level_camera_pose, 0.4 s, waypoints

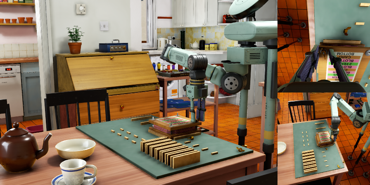R 254 362 1465, 0 100 0, -84 0 -54, 30. Base. Camera 1199, 0 16 99, 100 2 0
R563590616500600500416500446030 B500500500

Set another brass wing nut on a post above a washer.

R565585612500600499428499430027
